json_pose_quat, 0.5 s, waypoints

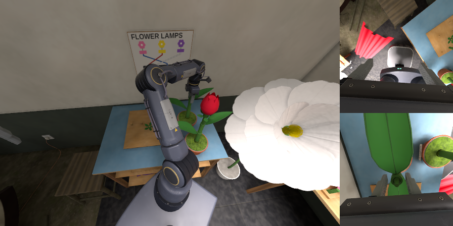R 234 -624 293, 0 0 -100, -68 73 0, 42. L 432 108 537, 0 0 -100, 0 -100 0, 110. Base. Head -55 48. Camera 17 -66 804, 38 -55 -75, -82 -57 0
{"right": {"position": [0.234, -0.624, 0.293], "rotation": [0.001, -0.367, 0.930, 0.000], "gripper": 0.042}, "left": {"position": [0.432, 0.108, 0.537], "rotation": [0.001, -1.000, 0.000, 0.001], "gripper": 0.110}, "base": [0.000, 0.000, 0.000], "head": [-0.962, 0.843]}

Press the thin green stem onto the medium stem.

{"right": {"position": [0.236, -0.583, 0.341], "rotation": [-0.022, -0.394, 0.919, -0.009], "gripper": 0.039}, "left": {"rotation": [0.000, -1.000, 0.000, 0.000]}}
